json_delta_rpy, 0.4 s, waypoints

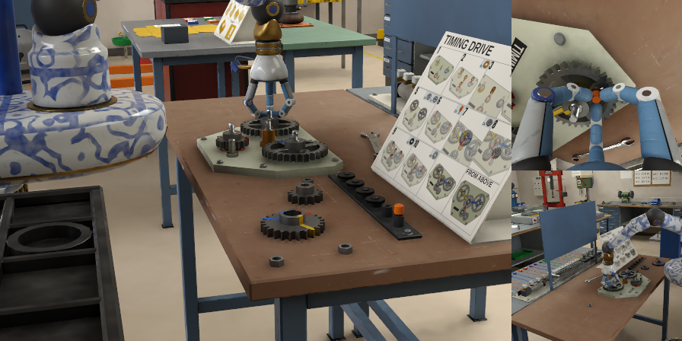R 501 306 45, 0 0 -100, 96 27 0, 14, tips 0 -16 132, 12 7 133, -14 7 132. Base. Camera 71 -1472 452, 21 94 -28, 97 -22 -3

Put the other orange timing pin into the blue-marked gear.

{"arm": {"position": {"x": 2.1, "y": -29.4, "z": 46.3}, "grip": 0.18, "thumb": {"thumb_x": 0.0, "thumb_y": -5.2, "thumb_z": 1.0}, "index": {"index_x": 5.9, "index_y": 4.1, "index_z": -0.1}, "middle": {"middle_x": -4.2, "middle_y": 3.1, "middle_z": 0.7}}, "base": {"forward": 0.0, "left": -0.1, "turn_left": 0.0}}
